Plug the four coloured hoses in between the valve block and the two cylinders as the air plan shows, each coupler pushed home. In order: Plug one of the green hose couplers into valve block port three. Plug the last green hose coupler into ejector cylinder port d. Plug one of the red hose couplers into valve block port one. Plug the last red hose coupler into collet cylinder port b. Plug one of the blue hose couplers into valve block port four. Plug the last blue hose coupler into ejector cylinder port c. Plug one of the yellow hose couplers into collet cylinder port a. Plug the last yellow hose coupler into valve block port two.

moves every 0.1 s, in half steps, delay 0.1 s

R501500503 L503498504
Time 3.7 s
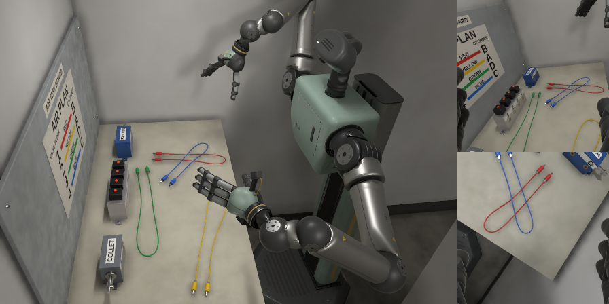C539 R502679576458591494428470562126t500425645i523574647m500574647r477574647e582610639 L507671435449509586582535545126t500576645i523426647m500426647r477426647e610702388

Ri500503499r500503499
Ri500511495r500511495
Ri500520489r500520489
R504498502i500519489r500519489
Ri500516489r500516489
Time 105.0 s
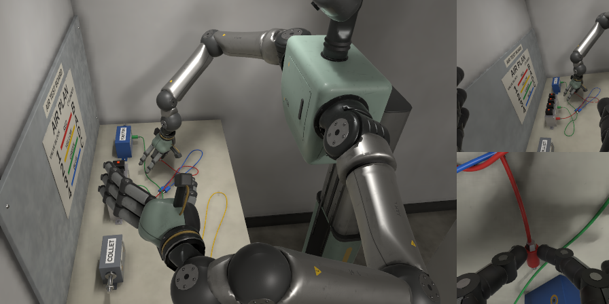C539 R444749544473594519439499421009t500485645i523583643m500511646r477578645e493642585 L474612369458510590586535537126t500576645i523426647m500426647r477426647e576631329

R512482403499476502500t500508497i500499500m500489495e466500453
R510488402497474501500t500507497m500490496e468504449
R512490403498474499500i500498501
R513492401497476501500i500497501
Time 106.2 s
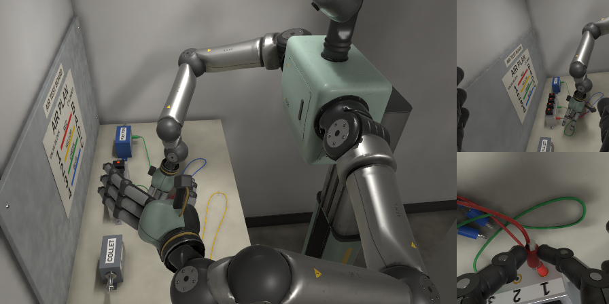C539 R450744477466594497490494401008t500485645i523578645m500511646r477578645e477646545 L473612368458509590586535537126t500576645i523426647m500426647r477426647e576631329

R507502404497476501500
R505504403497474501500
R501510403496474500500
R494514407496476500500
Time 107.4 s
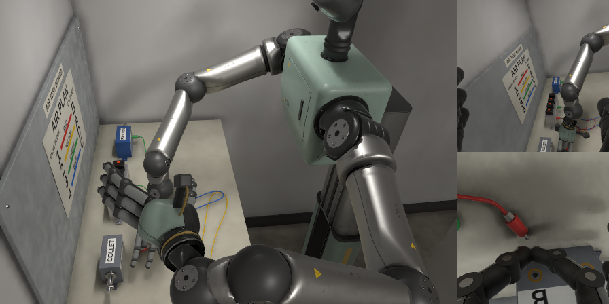C539 R444752439469594484521490403000t500489644i523596635m500507646r477595635e479651518 L473612368458509590586535537126t500576645i523426647m500426647r477426647e576632329

hold
Rt500504500
Rt500503499m500495498
R507500513504482502500t500500499m500498498
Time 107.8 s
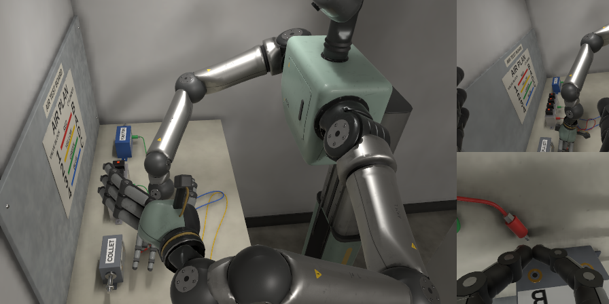C539 R444752439469594484521490403000t500491645i523602630m500506647r477602629e479651518 L473612368458509590586535537126t500576645i523426647m500426647r477426647e576632329

R512506524510458503500t500494500m500505500
R513510527512450504500t500489500m500512500
R511514522512450504500t500489500m500513500
R507510513508464502500
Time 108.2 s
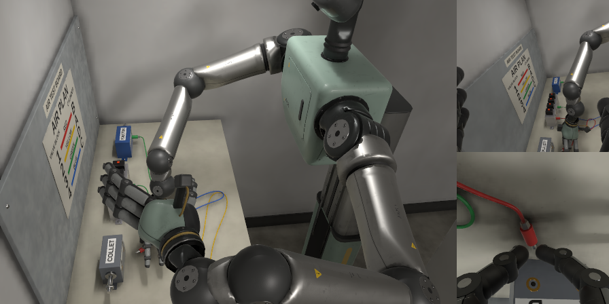C539 R447755444473594481556499417017t500482645i523602630m500517646r477602629e478648522 L473612368458509590586535537126t500576645i523426647m500426647r477426647e576632329

hold
R503500504
hold
hold
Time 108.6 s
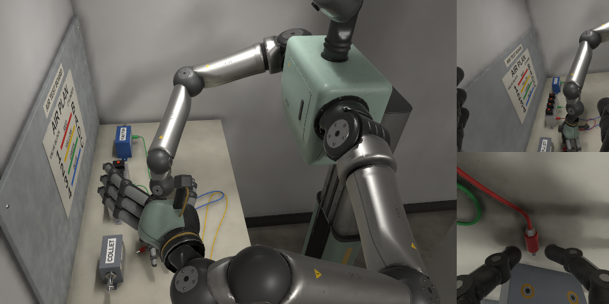C539 R447755444474595481558499419023t500479645i523602630m500520646r477602629e477647522 L473612368458509590586535537126t500576645i523426647m500426647r477426647e576632329

R503500504
R503506504
R502508505501500503500
R501508503
R501510503500498500500
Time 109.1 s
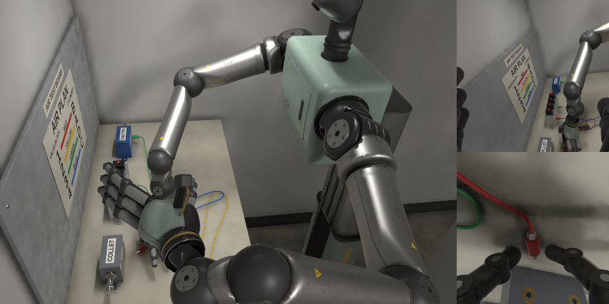C539 R447757445473594481558500419023t500479645i523602630m500520646r477602629e478649522 L473612368458509590586535537126t500576645i523426647m500426647r477426647e576632329

R503510504
R503508504
R502508501
R502510501
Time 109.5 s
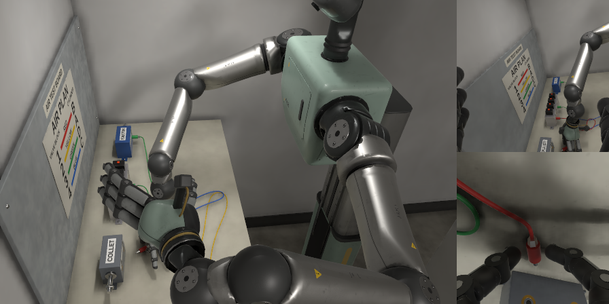C539 R447759445474595481559500419023t500479645i523602630m500520646r477602629e478650521 L473612368458509590586535537126t500576645i523426647m500426647r477426647e576632329

R501508503
R503508504
R504498502
Rt500499501m500500501
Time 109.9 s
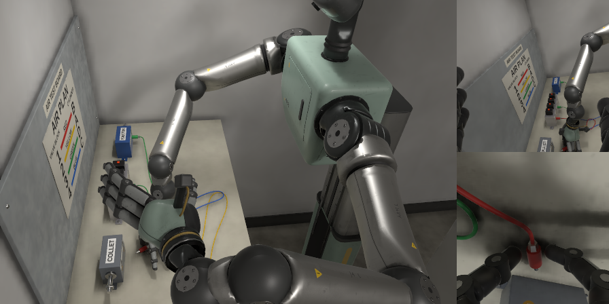C539 R447760445473594481559500419023t500479644i523602630m500520646r477602629e479651521 L474612368458509590586535537126t500576645i523426647m500426647r477426647e576632329

hold
R501498503
hold
hold
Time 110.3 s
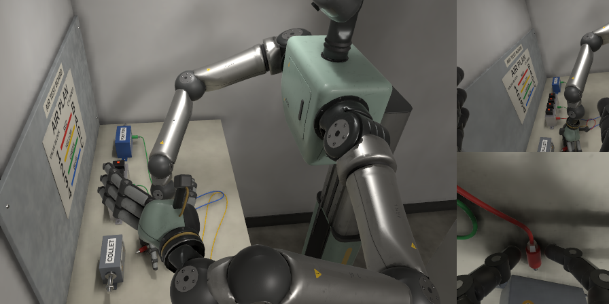C539 R447760445474595481559500419024t500479645i523602630m500520647r477602629e479650521 L474612368458509590586535537126t500576645i523426647m500426647r477426647e576632329

Rt500503500m500497500
Rt500505500m500494500
Rt500505500
Rt500505500m500494500
Rt500505500m500494500
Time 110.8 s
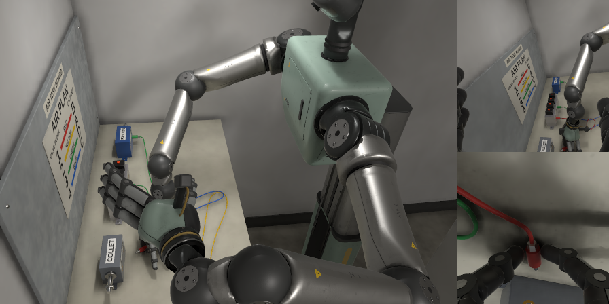C539 R447760445474595481559500419014t500483645i523602630m500514647r477602629e479650521 L473612368458509590586535537126t500576645i523426647m500426647r477426647e576632329

Rt500505500m500494500
Rt500504498m500494497r500499501
Rt500509496i500497502m500486493r500496504
Rt500514493i500494505m500478488r500494505
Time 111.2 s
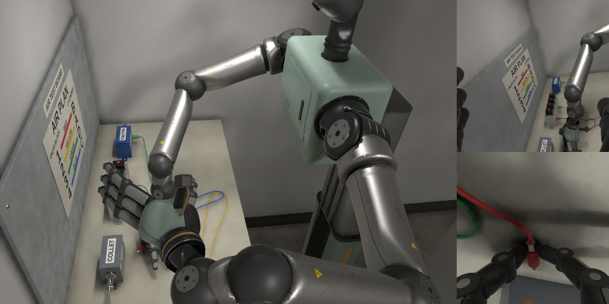C539 R447760445474595481559500419009t500485645i523601630m500512647r477602630e479650521 L474612368458509590586535537126t500576645i523426647m500426647r477426647e576632329

Rt500511495i500494505m500482492r500494505
Rt500506497i500494505m500489495r500494505
Rt500505498i500494505m500491496r500494505
Ri500493505r500493505
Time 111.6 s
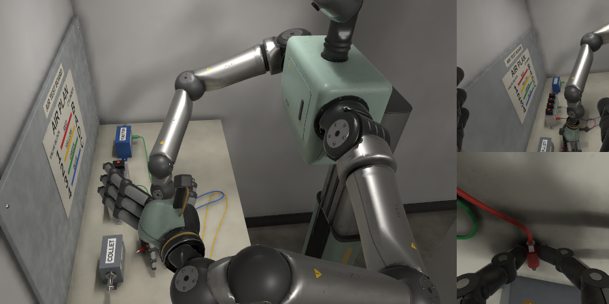C539 R447760445474595481559500419009t500485645i523594636m500512646r477595636e479651521 L473612368458509590586535537126t500576645i523426647m500426647r477426647e576632329

Ri500494504
hold
Ri500496502r500496502
R504494502i500496502r500496503
R504482502i500496502r500495503
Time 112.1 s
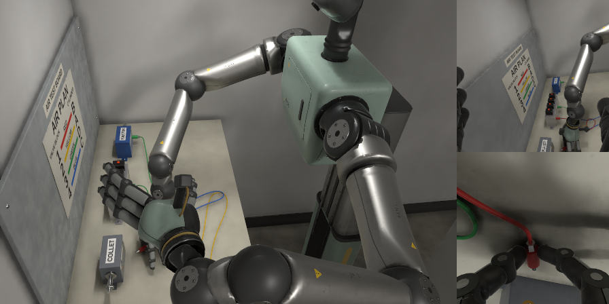C539 R447760445474595481559500419009t500485645i523587641m500512646r477587641e479650521 L473612368458509590586535537126t500576645i523426647m500426647r477426647e576632329

R503468499498508499500i500495502r500497502
R506454492493530496500i500495502r500501499
R508452484489548494500i500495502r500501499
R498476478487552495500t500507497i500496502m500489495
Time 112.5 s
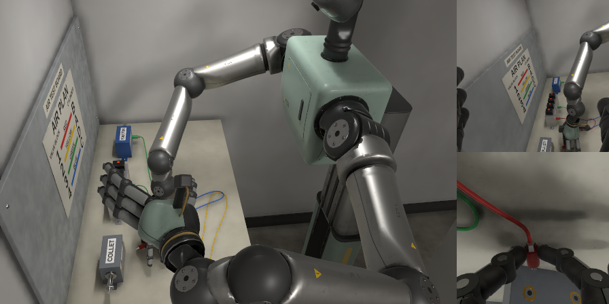C539 R448753443473594482546496411009t500485645i523581644m500512646r477585642e478649522 L473612368458509590586535537126t500576645i523426647m500426647r477426647e576632329

R487498477488546496500t500509497m500487495r500498501
R483506489495526497500t500510496m500485493r500497502
R485500494t500508497m500489495r500496502
R493498501499500502500t500506498m500491497r500498501
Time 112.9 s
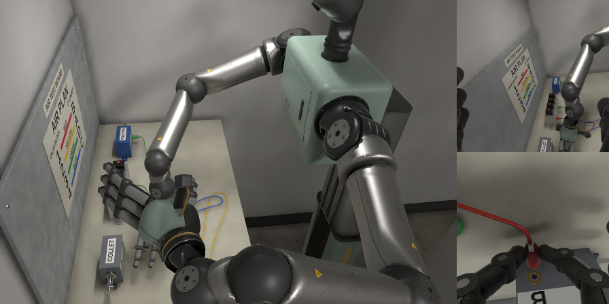C539 R444752439471594484521490403009t500485644i523577645m500511646r477583644e480652518 L473613368458509590586535537126t500576645i523426647m500426647r477426647e576632329

hold
R503498504r500499500
Rm500490496
hold
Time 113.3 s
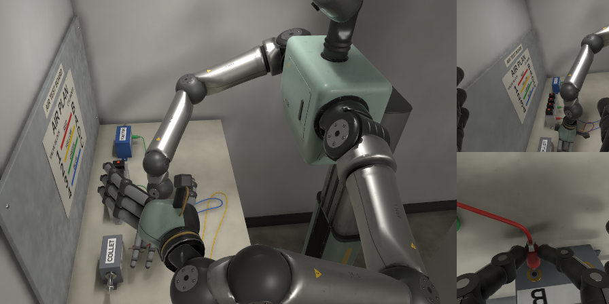C539 R444752439470594483521490403009t500485645i523577645m500512647r477580644e480652518 L474612368458509590586535537126t500576645i523426647m500426647r477426647e576632329

Rr500497501
R499500502
R496500503
R495500502
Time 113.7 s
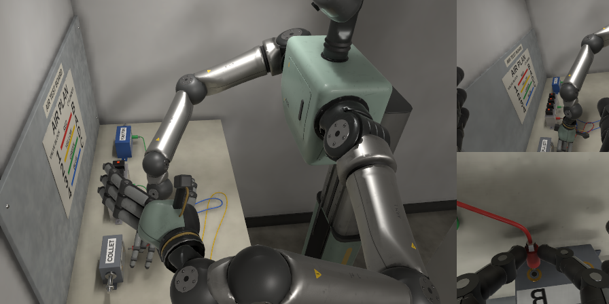C539 R443752439470594483521490403009t500485645i523577645m500512647r477578645e480652518 L473612368458509590586535537126t500576645i523426647m500426647r477426647e576632329

R493500501
R493500501
R493498501
R493498501
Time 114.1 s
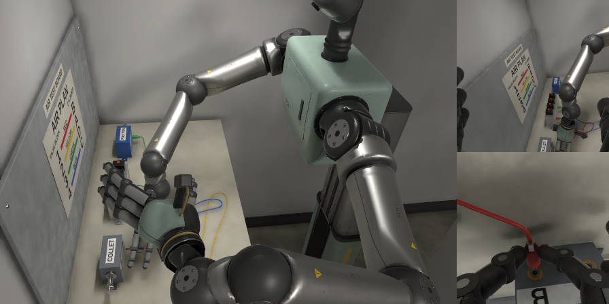C539 R441753439470594483521490403009t500485645i523577645m500512647r477578645e480652517 L473612368458509590586535537126t500576645i523426647m500426647r477426647e576632329

R493498501
R495498502
R496496503
R496496503
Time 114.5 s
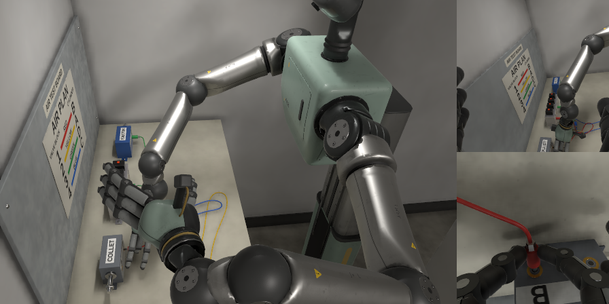C539 R440752438470594483521490403009t500485645i523577645m500511646r477578645e480652516 L473612368458509590586535537126t500576645i523426647m500426647r477426647e576632329

R496498503
R495498502
R495498502t500507498m500489496
R493498501t500509497m500487495
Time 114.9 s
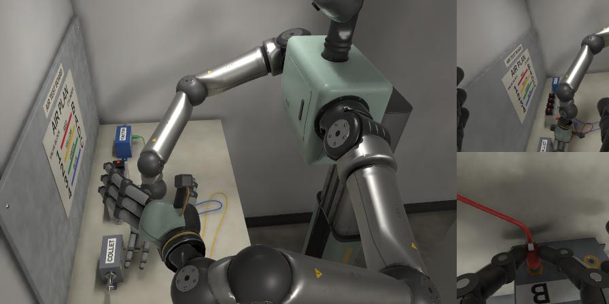C539 R439752438470594483521490403008t500485645i523577645m500511646r477578645e480652516 L474612368458509590586535537126t500576645i523426647m500426647r477426647e576632329

Rt500510496m500485493
Rt500511496m500485493
Rt500502499i500502499m500497498r500501499
Rt500499500i500507497m500499500r500506497
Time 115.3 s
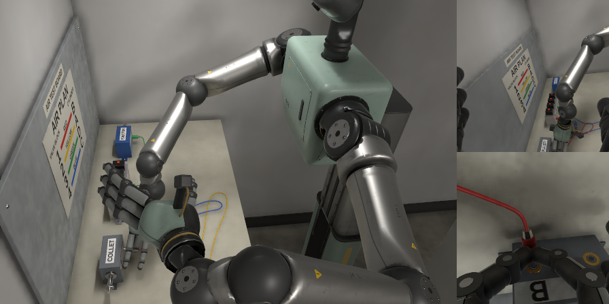C539 R438752438470594483521489403000t500491643i523578645m500505644r477578645e480652515 L473612368458509590586535537126t500576645i523426647m500426647r477426647e576632329

Rt500496502i500516491m500506503r500516491
Rt500494502i500517489m500509503r500519489
Rt500491502i500514490m500514503r500515490
Rt500492501i500511491m500510501r500511492
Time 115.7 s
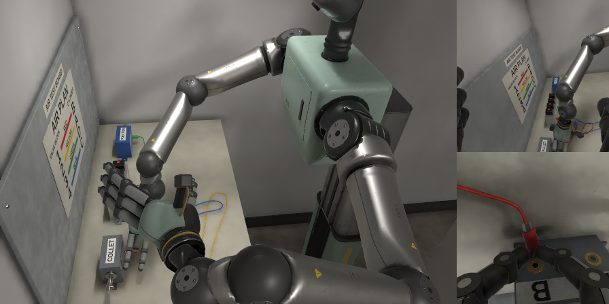C539 R438752438470594483521490403011t500485645i523595635m500514647r477596634e480652516 L473612368458509590586535537126t500576645i523426647m500426647r477426647e576632329

R504498502i500507495m500505500
Ri500504497
Ri500502499
hold
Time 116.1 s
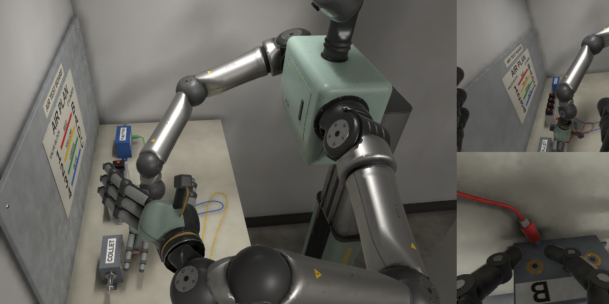C539 R438752438470594483521490403021t500480645i523602630m500518647r477602630e480652516 L474612368458509590586535537126t500576645i523426647m500426647r477426647e576632329

hold
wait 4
R505504503506482501500t500498500m500502500e499490484
R506510505512464502500
R504508505513460505500t500499500m500501500
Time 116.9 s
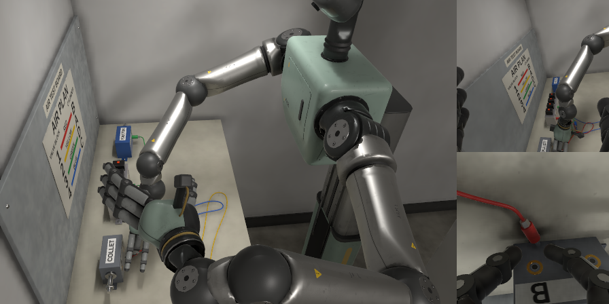C539 R439754438471594484530493405023t500479645i523603629m500519647r477602630e480650514 L473612368458509590586535537126t500576645i523426647m500426647r477426647e576632329

R503506504511464506500
R504504502505478503500
R503500504502494501500
hold
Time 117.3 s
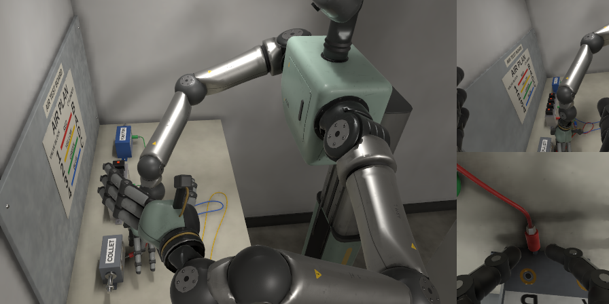C539 R439755439472595484550500413024t500479645i523603629m500520647r477602630e480649513 L473612368458509590586535537126t500576645i523426647m500426647r477426647e576632329

hold
hold
R504502502500498500500
R504506502500496500500
R503510504500496500500
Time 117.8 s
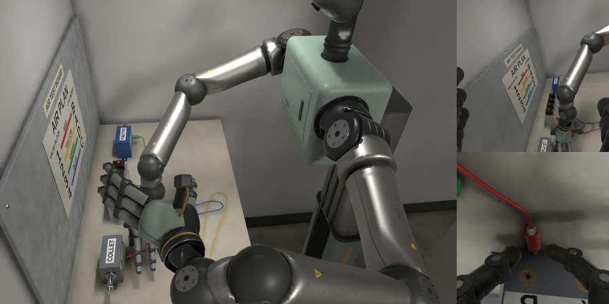C539 R439756439472595484550500414024t500479645i523603629m500520647r477602630e480650513 L473612368458509590586535537126t500576645i523426647m500426647r477426647e576632329

R503510504500496500500
R504510502
R504508502
R504508502
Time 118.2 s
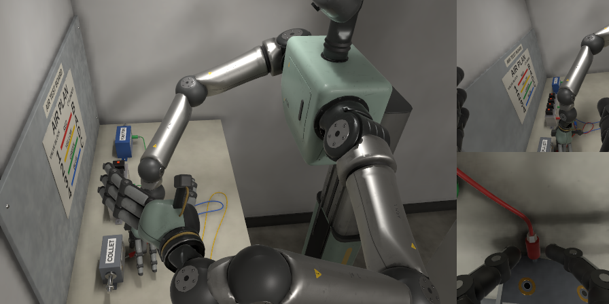C539 R439758439473595483552500415024t500479645i523603629m500520647r477602630e480651512 L473612368458509590586535537126t500576645i523426647m500426647r477426647e576632329

R501508503
R501508503
R501508503
R503508504
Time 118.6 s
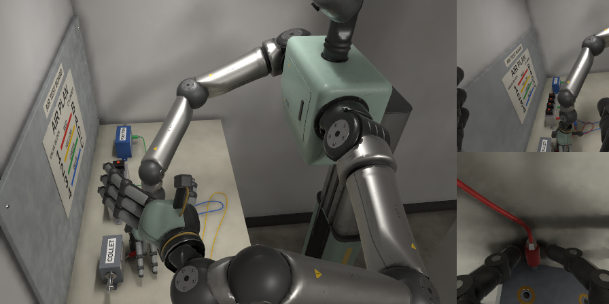C539 R439760439472595483552500415024t500479645i523603629m500520647r477602630e481652511 L474612368458509590586535537126t500576645i523426647m500426647r477426647e576632329

R503498504
hold
hold
hold
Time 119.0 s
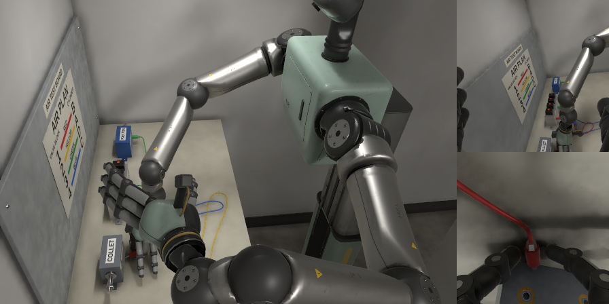C539 R439760439472595483552500415024t500479645i523603629m500520647r477602630e481652512 L473613368458509590586535537126t500576645i523426647m500426647r477426647e576632329

hold
hold
Rt500503500m500497500
Rt500505500m500495500
Rt500505500m500495500
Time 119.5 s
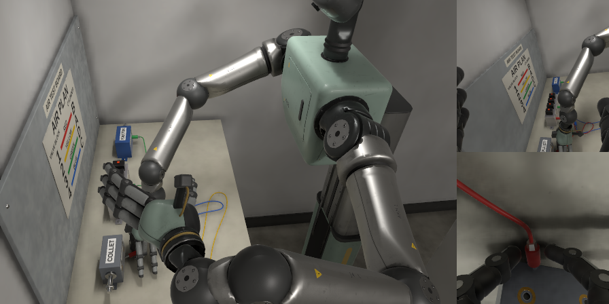C539 R439760439472595483552500415020t500481645i523603629m500518647r477602630e481652512 L474612368458509590586535537126t500576645i523426647m500426647r477426647e576632329

Rt500505500m500495500
Rt500505500m500495500
Rt500505500m500495500
Rt500501499m500498499
